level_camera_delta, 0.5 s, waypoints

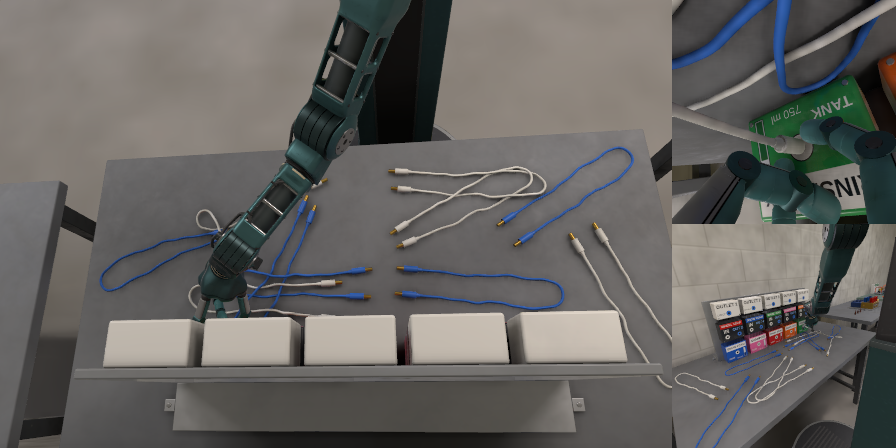R -359 985 128, -27 70 -66, 44 -52 -73, 35, tips 0 30 106, 21 12 152, -21 12 152. Base. Camera 1799, -11 94 32, 99 11 0

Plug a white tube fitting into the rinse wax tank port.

R499503519500500500501t500500499i500500500m500500500 B500500501
